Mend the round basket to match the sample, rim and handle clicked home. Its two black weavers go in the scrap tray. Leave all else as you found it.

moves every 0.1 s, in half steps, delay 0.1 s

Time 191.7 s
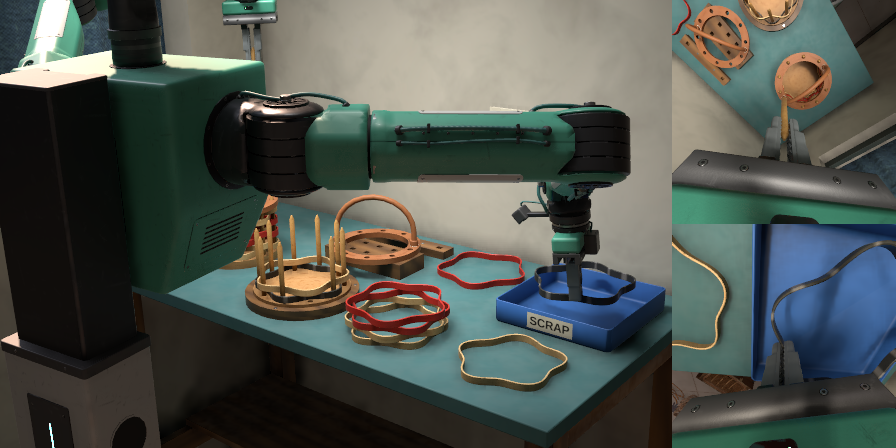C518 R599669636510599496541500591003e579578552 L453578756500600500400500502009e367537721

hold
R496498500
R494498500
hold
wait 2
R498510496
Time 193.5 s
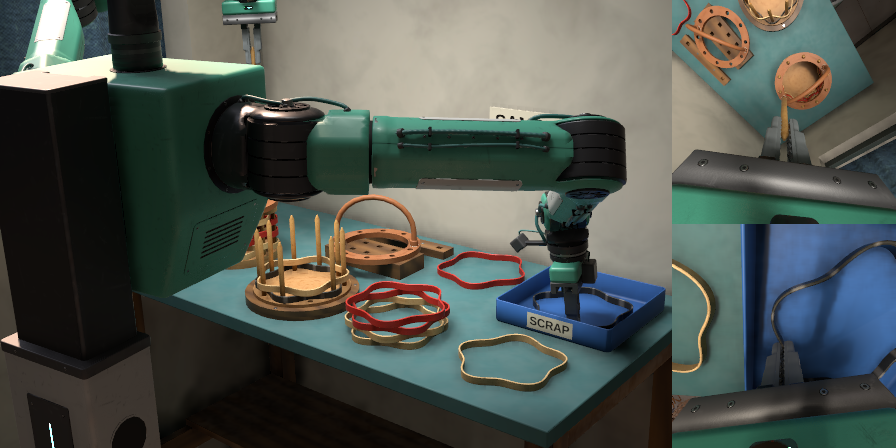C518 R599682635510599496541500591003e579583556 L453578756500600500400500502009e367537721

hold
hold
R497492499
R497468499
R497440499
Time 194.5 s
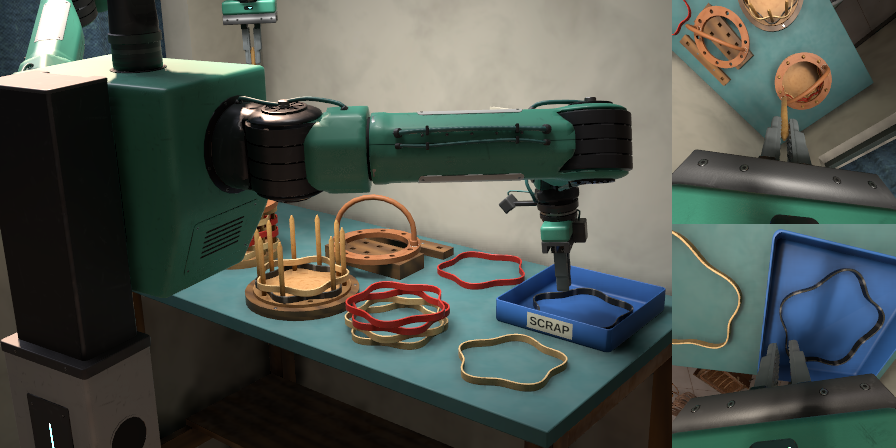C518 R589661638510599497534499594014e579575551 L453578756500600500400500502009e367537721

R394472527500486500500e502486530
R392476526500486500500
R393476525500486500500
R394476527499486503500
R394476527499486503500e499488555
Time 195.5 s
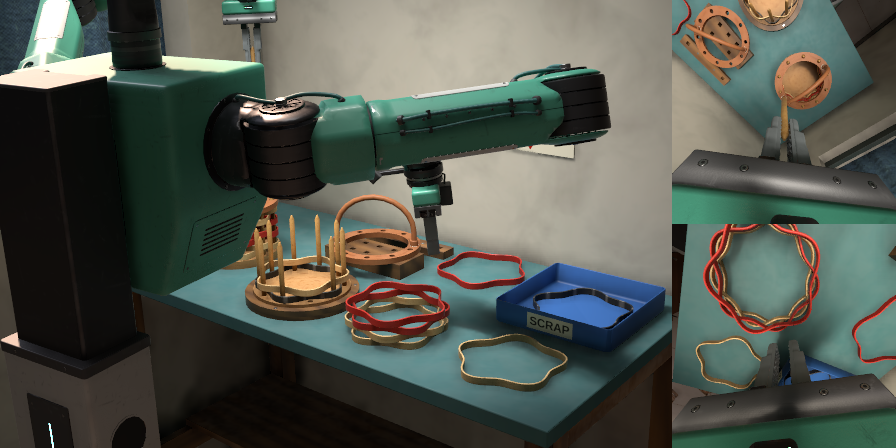C518 R532648652511599500507500600014e577569578 L453578756500600500400500502009e367537721

R395478524500486500500e474490589
R396476526501486502500e470490588
R394474527501486502500
R394476527500486500500
R396476526500486500500
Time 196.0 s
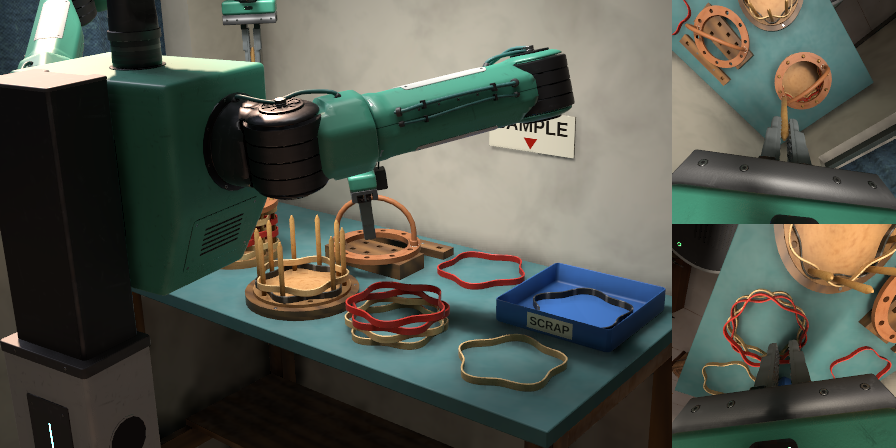C518 R506643659511599501495500600014e571566597 L453578756500600500400500502009e367537721

R395478524501486502500
R400484524501484502500e445492581
R424520516498484501500
R452554509500488500500
R480574504501494502500
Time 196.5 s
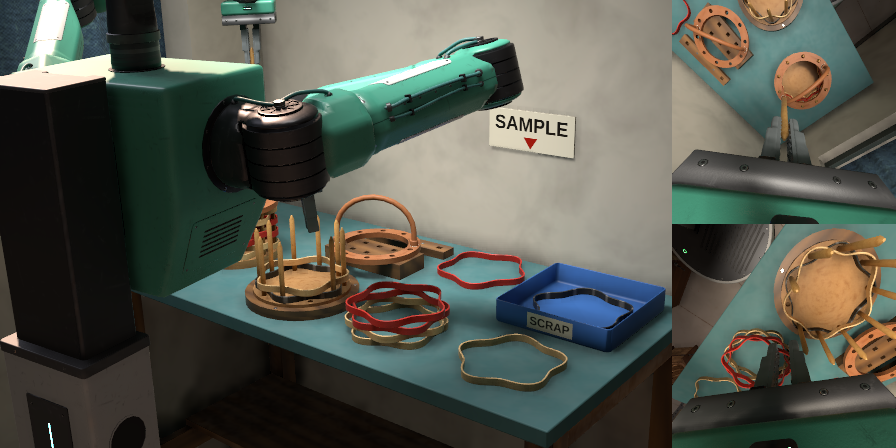C518 R482643665511599501481501598014e557565620 L452578756501600500400501502009e367537721

R497578497
R502578495
R501574497502498499500
R499570498
R498562496
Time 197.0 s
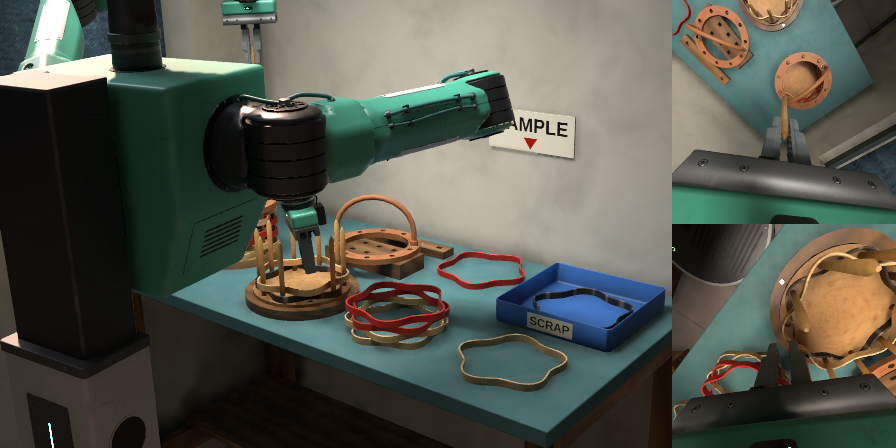C518 R480664665511599502479500598014e554578625 L453578756500600500400500502009e367537721

R501548497e493526505
R501532497
R501514497
hold
hold
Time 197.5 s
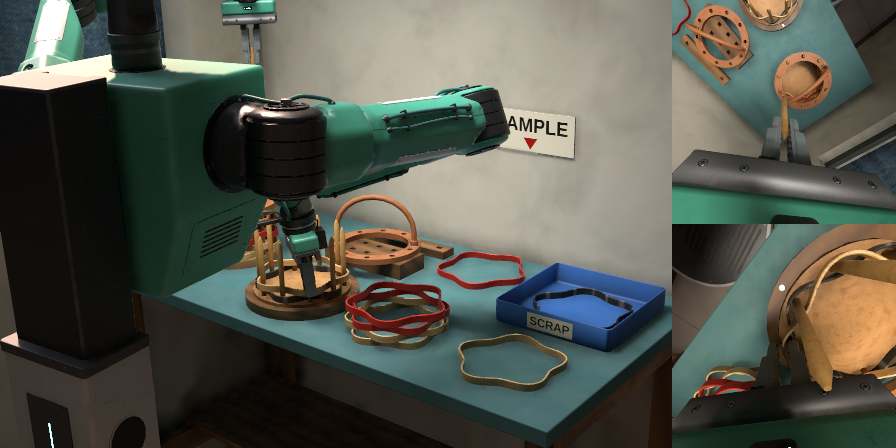C518 R480674665511599502479500598014e552585626 L453578756500600500400500502009e367537721

hold
hold
R503498497
hold
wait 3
R501500497500502500486
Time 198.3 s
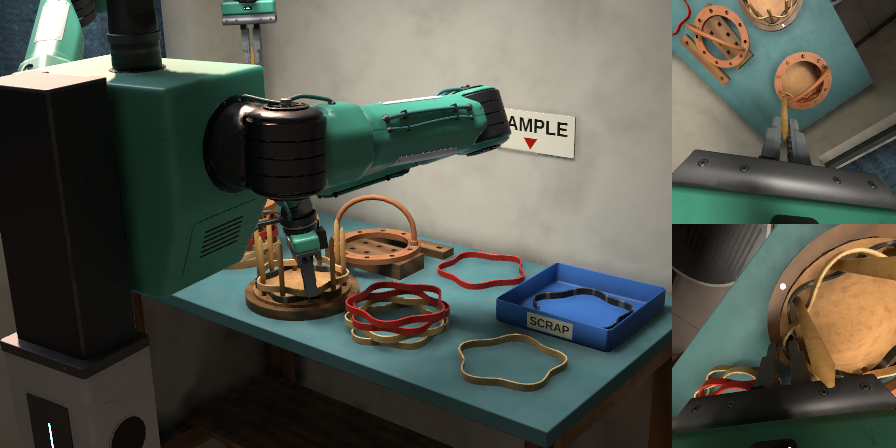C518 R481674665511599502479500598014e553585626 L453578756500600500400500502009e367537721

hold
hold
hold
R501494497
R501470497
R501444497
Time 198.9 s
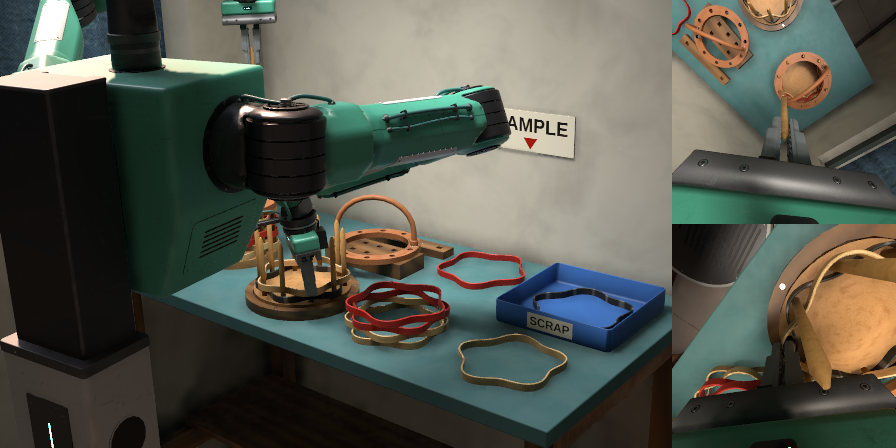C518 R481673665511599502479500598004e553583625 L453578756500600500400500502009e367537721

R499426498
R501418497
R501414497
R501414497
R503416497
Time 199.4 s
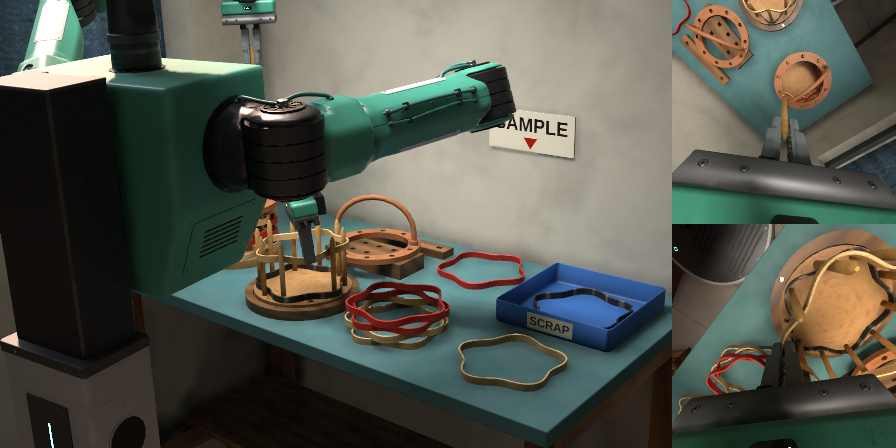C518 R481652665511599502479500598004e555571623 L453578756500600500400500502009e367537721

R511418489e514448477
R536442468501498502500e532462452
R563470443501496502500e554480421
R578494428498496501500
R581506425
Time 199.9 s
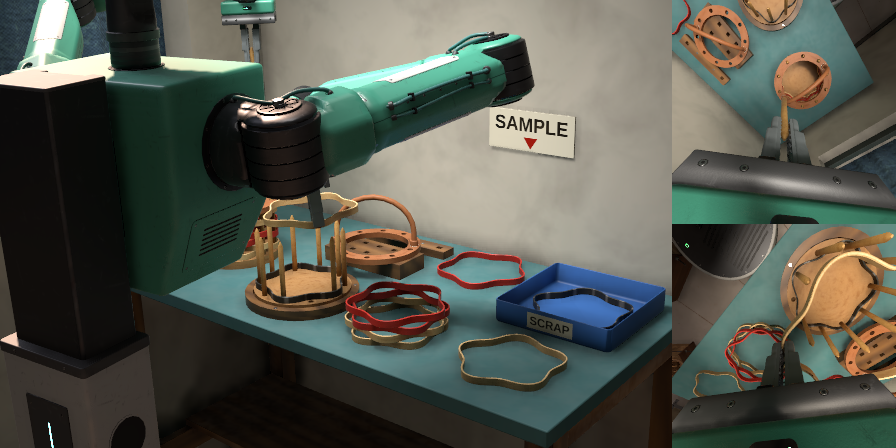C518 R488638659510599503478500597004e562562613 L452578756500600500400501502009e367537721

R580510428500498500500
R580512428500496500500
R580514428499496498500e541508379
R578518428499498498500e530510379
R572536433499498498500e521524389
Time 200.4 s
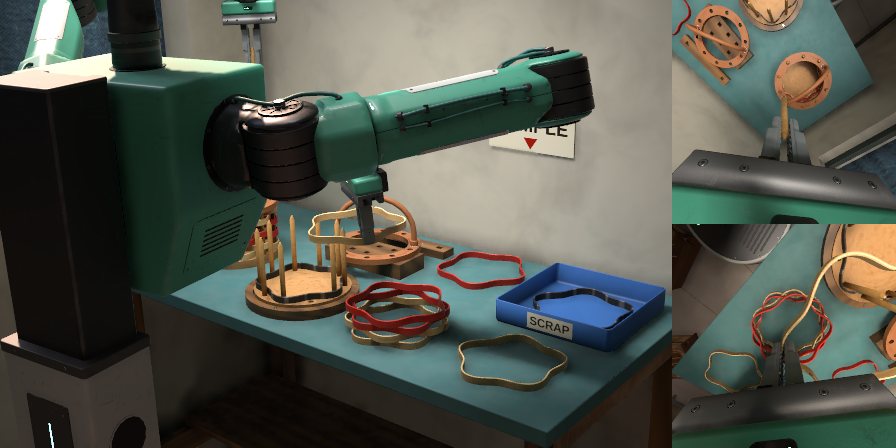C518 R510641640510599503475500597004e576565582 L453578756500600500400500502009e367537721

R562558442500496500500e512538404
R551576455500496500500e508538430
R537584465
R521578478499498498500
R510566487
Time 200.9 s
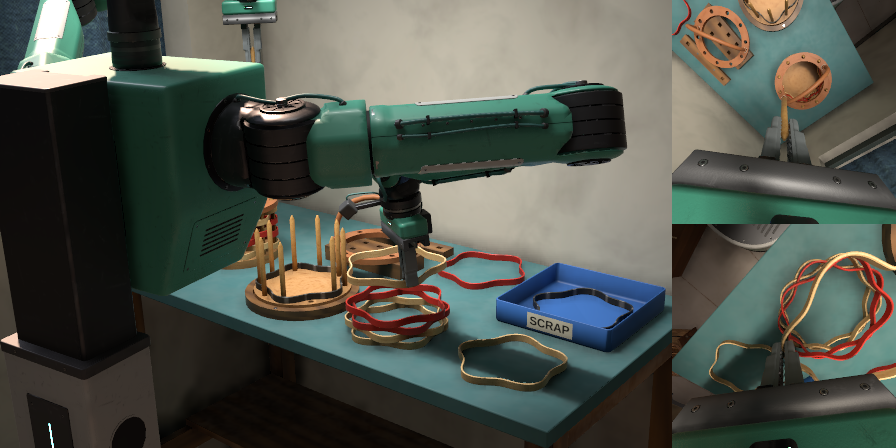C518 R526657626510599503472500596004e580574558 L453578756500600500400500502009e367537721

R502546495500498500500
R499530498
R497514499
hold
hold
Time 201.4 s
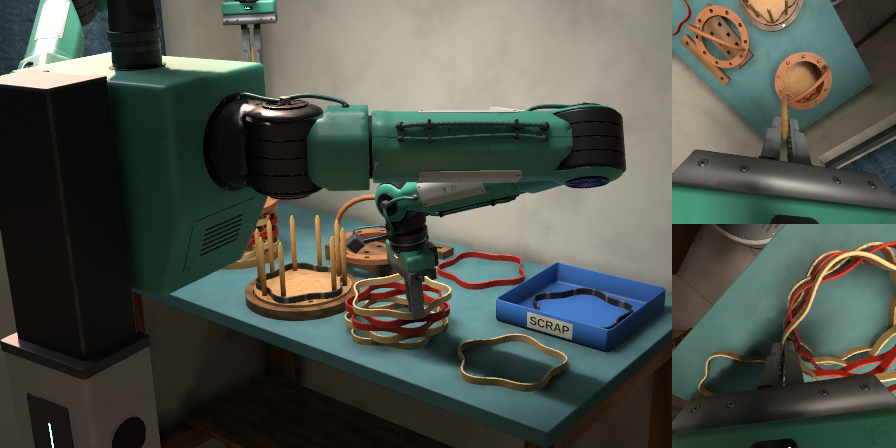C518 R528669625509600503471500596004e579580558 L453578756500600500400500502009e367537721

hold
R499500498499500498510
hold
hold
hold
R497492499
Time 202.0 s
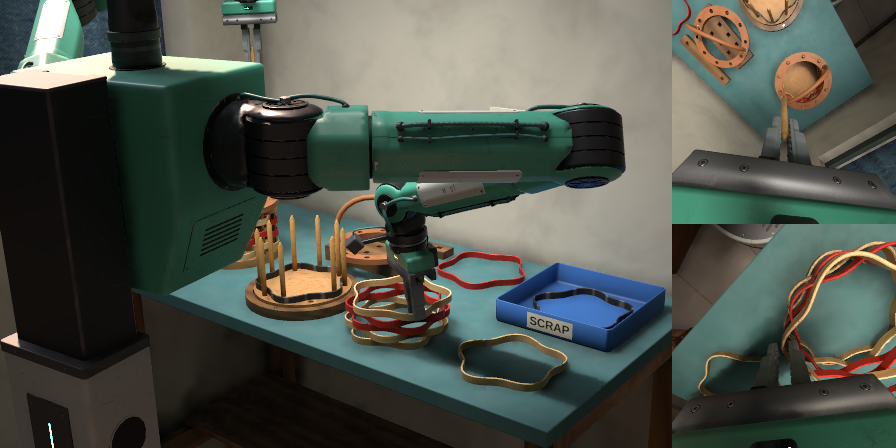C518 R528669625510599502471501596014e579580558 L453578756500600500400500502009e367537721

R498468501
R495442504
R478428520502502499500e499464524 Le504502500
R456428540500504500500e497462566
R437444557500504500500e490472602
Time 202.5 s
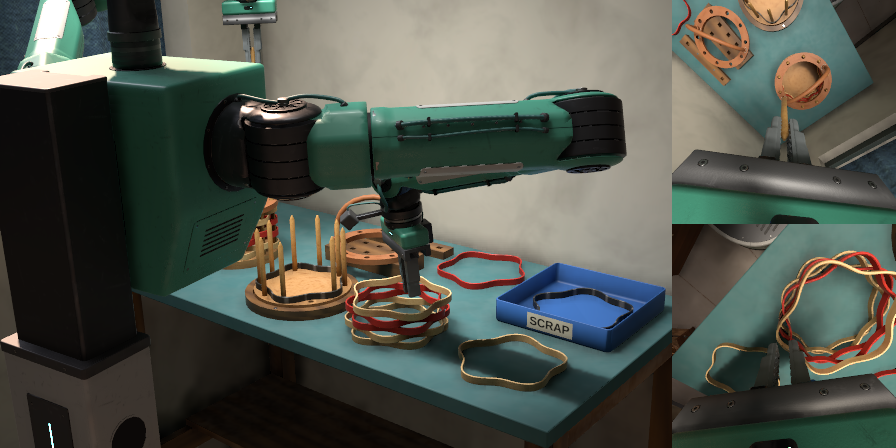C518 R523655629510599503472500596014e579573564 L453578755500600500400500502009e367537721

R427460569
R422468572500502500500
R420468572500504500500
R419468571e457484620
R422470572501504502500e452482609
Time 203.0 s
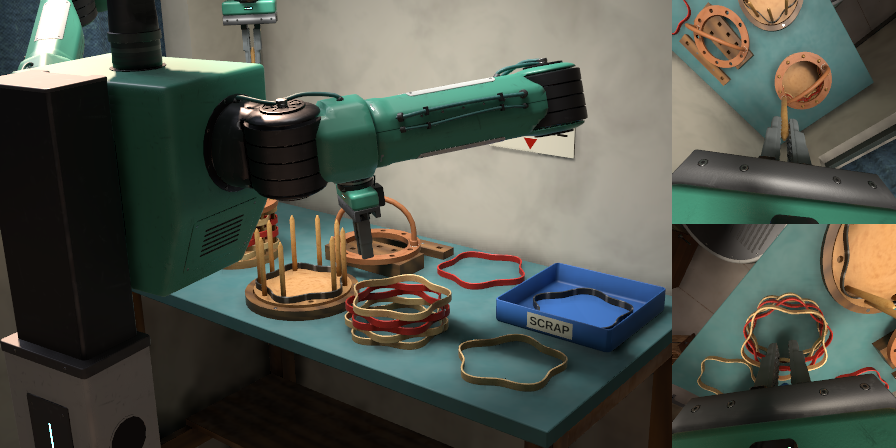C518 R505647646510599502475501597014e574570590 L453578756500600500400500502009e367537721

R422470572
R422470572502504499500
R424482568502504499500
R432502561
R457536537501502502500
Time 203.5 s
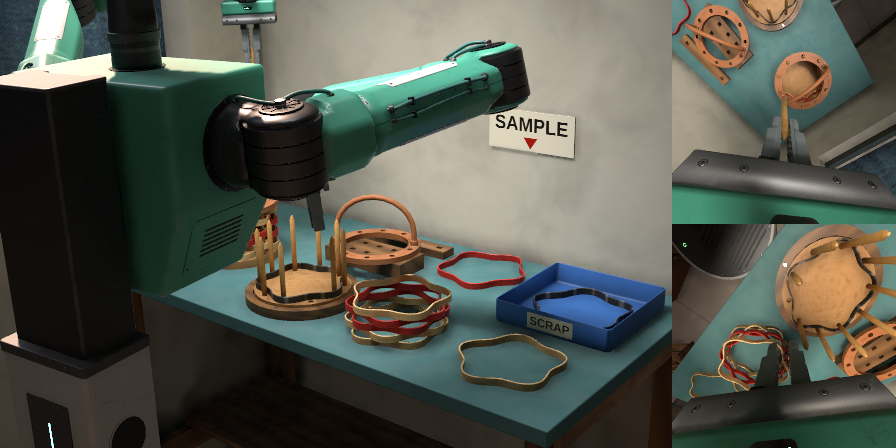C518 R484641666511599502478501598014e559566618 L453578756500600500400500502009e367537721

R484566513
R499580498
R502578495e493542509
R500576496
R499576498
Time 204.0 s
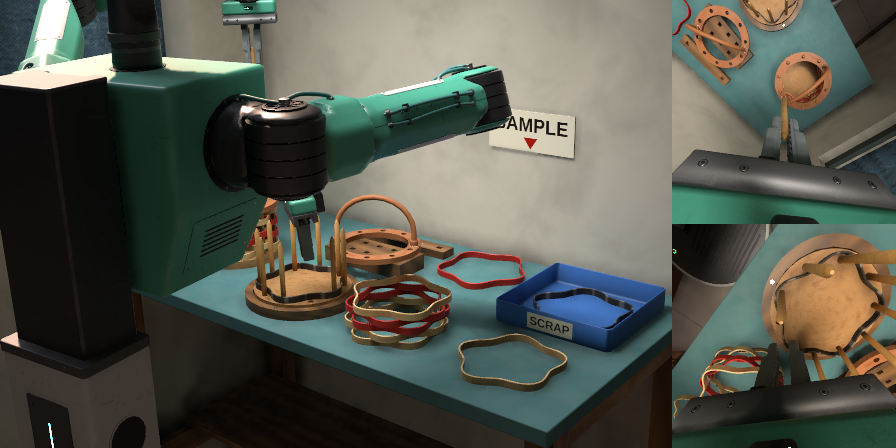C518 R480659669510599502479501598014e553576626 L453578756500600500400500502009e367537721

R499572498
R500564496
R500548496
R502532495
R501514497
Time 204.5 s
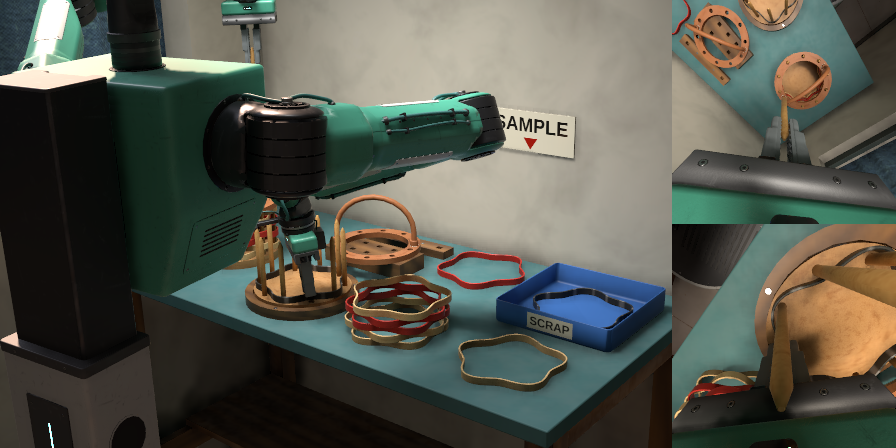C518 R480676669510599502479500598014e551587627 L453578756500600500400500502009e367537721

hold
hold
R501498497
R503498497501500497486
hold
hold
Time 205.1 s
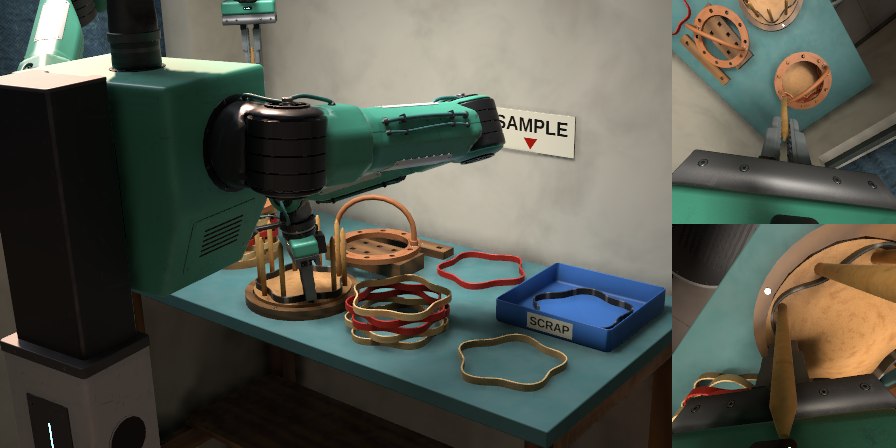C518 R480677669511599502479500598003e551588627 L453578756500600500400500502009e367537721

hold
R501494497
R501470497
R499442498
R499426498
R499420498
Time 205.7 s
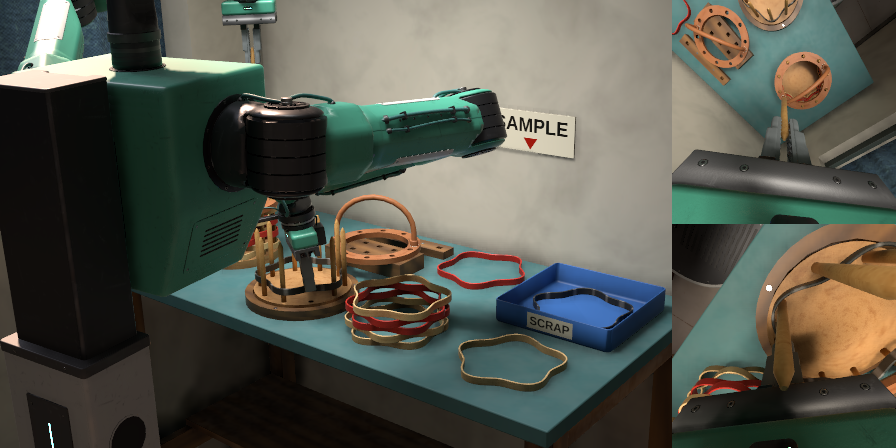C518 R480671669511599502479500598003e551585627 L453578756500600500400500502009e367537721

R501418497
R499418498
R499418498e504448494
R503420497500502500500
R521426493500514500500
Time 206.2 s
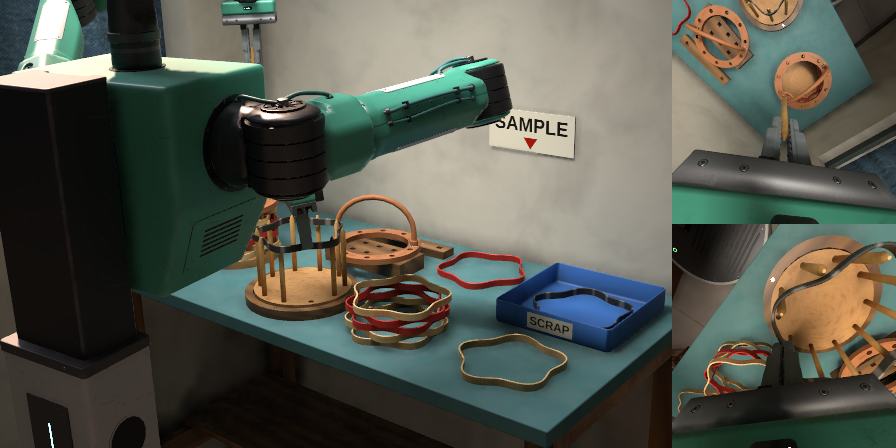C518 R480649669511599502479500598003e553572625 L453578756500600500400500502009e367537721

R544440486500528500500
R573470478500532500500
R595498473500532500500
R603514472500532500500
R605516471500530500500
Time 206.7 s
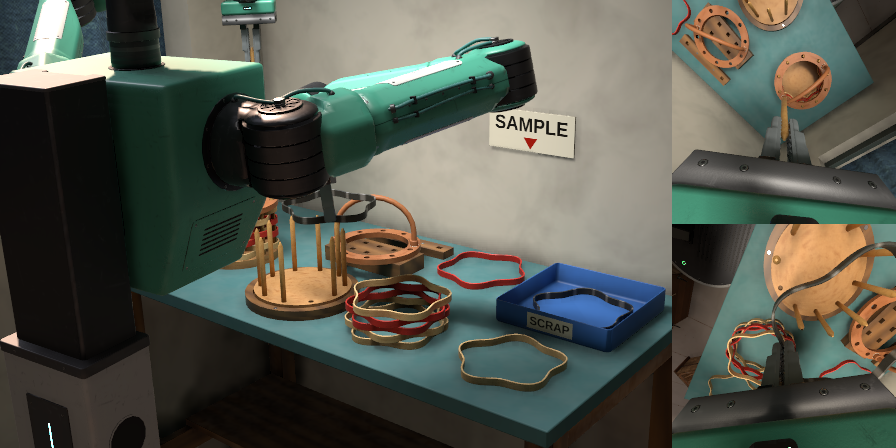C518 R494638666511599500501500600003e563565612 L453578756500600500400500502009e367537721

R603518472500530500500e542508418
R601518473500530500500e536508420
R600522474499532498500e531510424
R599528472501532497500
R599532472501530497500
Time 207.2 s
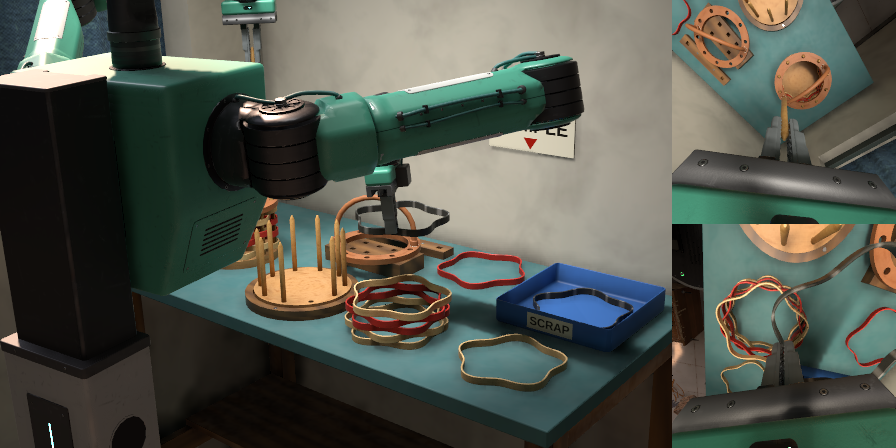C518 R522643659510599497530500595003e574568590 L453578756500600500400500502009e367537721

R598534474500530500500
R598534474500530500500
R595534473500530500500
R595534473501530497500e507512454
R596534475501530497500e505510461
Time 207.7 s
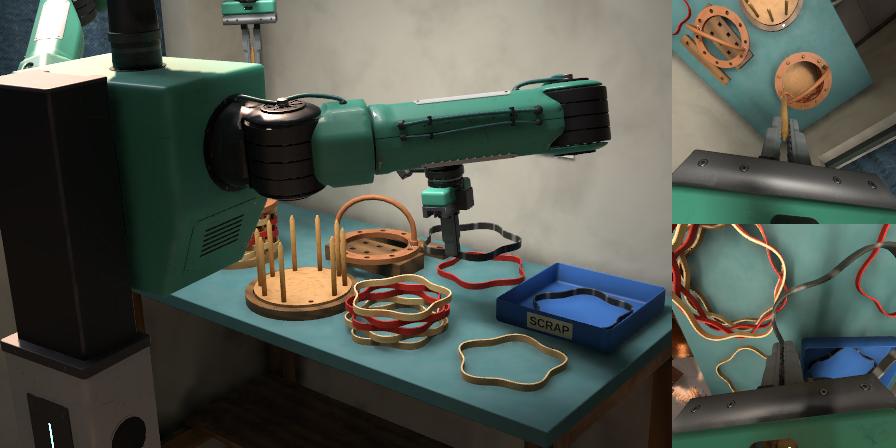C518 R549653652508599494556500583003e578573572 L453578756500600500400500502009e367537721

R597534477499530498500e504516468
R596534475500530500500e502516473
R595536473502530499500e501518476
R592532477501530497500e501512487
R580528480499526498500
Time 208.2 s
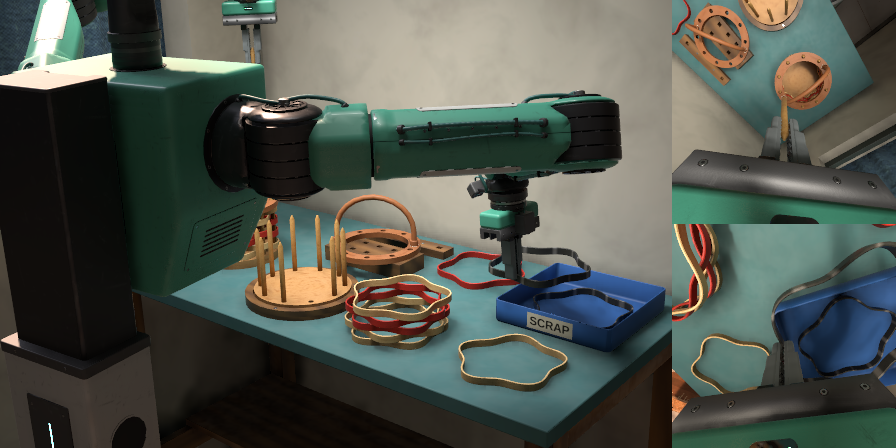C518 R576663646507599492577500564003e579577562 L453578756500600500400500502009e367537721

R564520482499520498500
R537510489
R509502496502504499500
hold
hold
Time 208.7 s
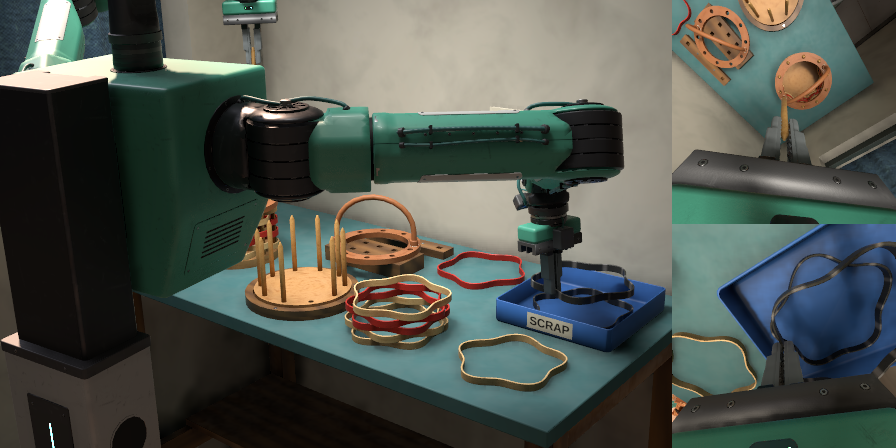C518 R590668643506599491586500551003e579579560 L453578756500600500400500502009e367537721

hold
hold
R496498502
hold
R496498500
hold
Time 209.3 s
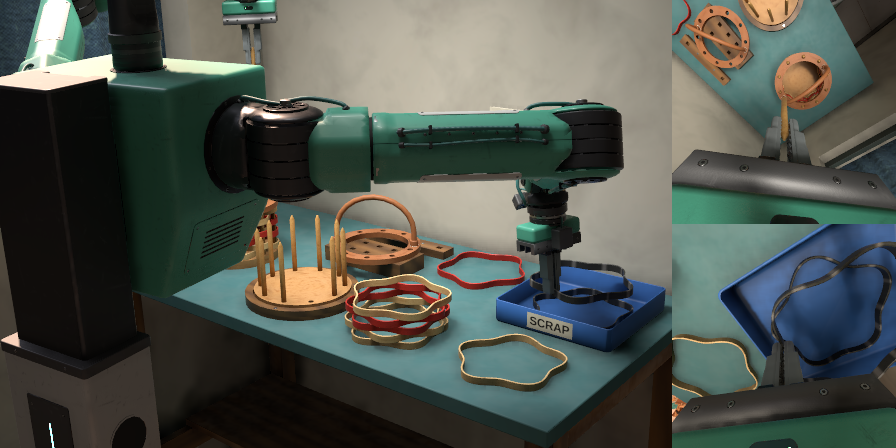C518 R590668643506599491586500551003e579579561 L453578756500600500400500502009e367537721

hold
R497508499
R497520497
R497532497
R499538498
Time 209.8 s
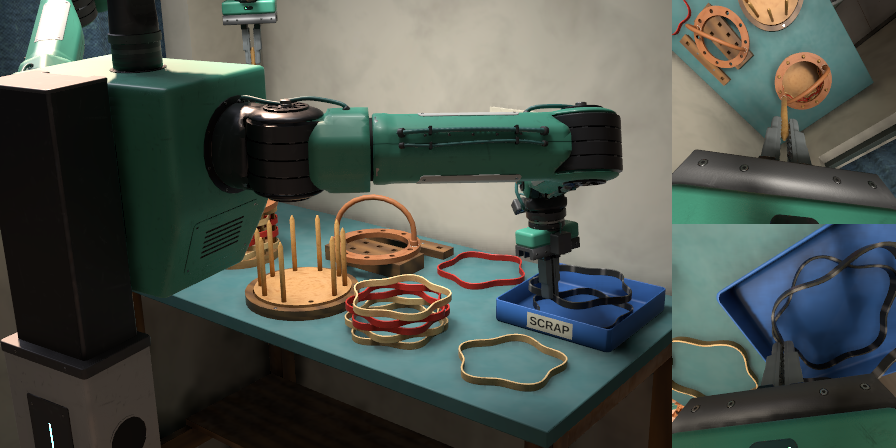C518 R589671643506599491586500551003e579580561 L453578756500600500400500502009e367537721

R499536498
R499526498
R497512499
R497502499
hold
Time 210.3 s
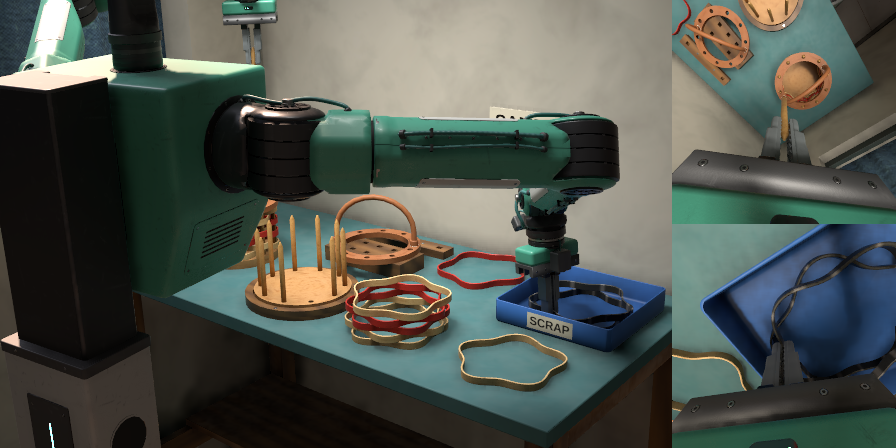C518 R590679643506599491586500551003e579584563 L453578756500600500400500502009e367537721

hold
R499498498500500500511
hold
hold
hold
R497484499
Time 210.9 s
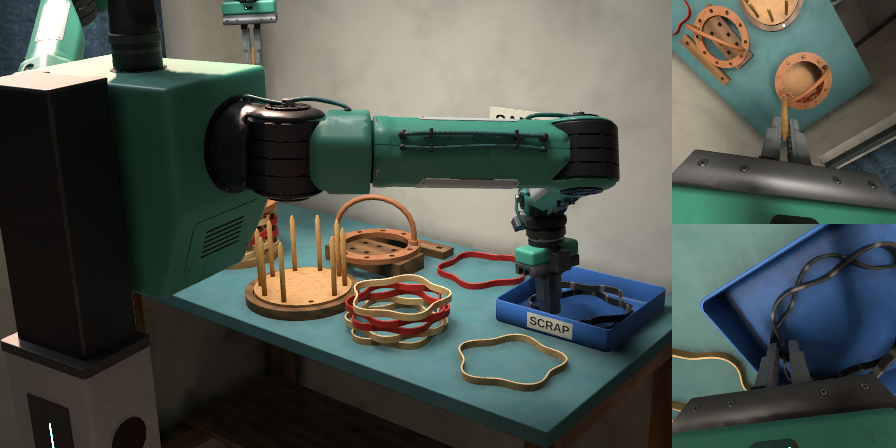C518 R590679643506599491586500551014e579584563 L453578756500600500400500502009e367537721

R497458499
R495438493500494500500
R489430483500484500500
R476446464500476500500
R463480437500474500500e498486444
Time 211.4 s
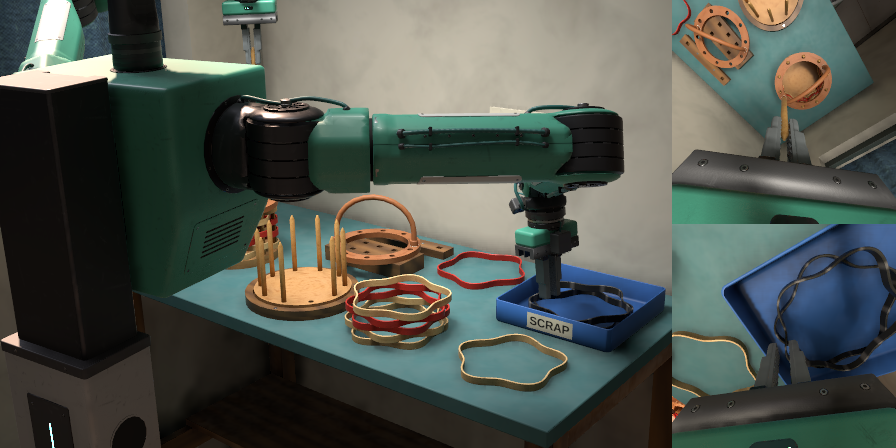C518 R589668641506599491583499555014e579580558 L453578756500600500400500502009e367537721

R453506418498474501500e495494431
R449514413500474500500e492500428
R449518413500474500506
R449518415498474501500
R448520416499474503500
